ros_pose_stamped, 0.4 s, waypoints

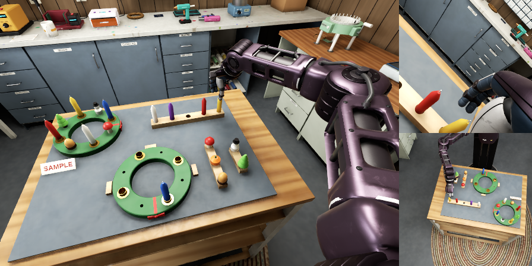R 648 -283 1009, 0 0 -100, 100 1 0, 38, tips 13 14 104, 20 64 105, 5 65 106, -9 34 55, -18 33 50. Base. Head -20 46. Camera 127 -30 1401, 65 -23 -72, -33 -94 0
pose: {position: {x: 0.6484, y: -0.2831, z: 1.0089}, orientation: {x: -0.703, y: -0.711, z: -0.001, w: 0.002}}
gripper: {position: 0.0378}
thumb: {thumb_x: 0.0130, thumb_y: 0.0141, thumb_z: 0.1044}
index: {index_x: 0.0199, index_y: 0.0641, index_z: 0.1050}
middle: {middle_x: 0.0052, middle_y: 0.0649, middle_z: 0.1056}
ring: {ring_x: -0.0086, ring_y: 0.0343, ring_z: 0.0552}
little: {little_x: -0.0181, little_y: 0.0327, little_z: 0.0499}
base: {forward: 0.0000, left: 0.0000, turn_left: 0.000}
head: {pan: -0.341, tilt: 0.803}

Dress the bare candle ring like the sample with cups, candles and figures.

pose: {position: {x: 0.6757, y: -0.3084, z: 0.9941}, orientation: {x: -0.733, y: -0.680, z: 0.001, w: -0.003}}
gripper: {position: 0.0381}
thumb: {thumb_x: 0.0130, thumb_y: 0.0142, thumb_z: 0.1044}
index: {index_x: 0.0198, index_y: 0.0650, index_z: 0.1054}
middle: {middle_x: 0.0052, middle_y: 0.0654, middle_z: 0.1058}
ring: {ring_x: -0.0087, ring_y: 0.0345, ring_z: 0.0551}
little: {little_x: -0.0173, little_y: 0.0327, little_z: 0.0497}
head: {pan: -0.326, tilt: 0.802}
